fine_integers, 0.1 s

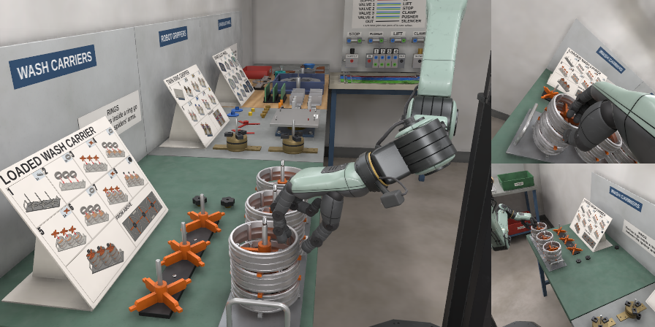R 399 497 150, 29 -6 -95, 92 -26 30, 24, tips 19 34 148, 31 78 150, 8 78 150, -14 48 79. Base. Camera 369 1184 543, 16 -92 -35, -99 -16 -2
39876,49720,15048,23082,17545,2961,2429,1926,3437,14848,3057,7790,14973,829,7761,15004,-1352,4849,7900,0,0,0

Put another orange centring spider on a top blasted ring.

39889,49757,17375,23093,17530,2962,2376,1911,3445,14872,3036,7782,14954,834,7807,15008,-1349,4881,7956,1,-2,-1
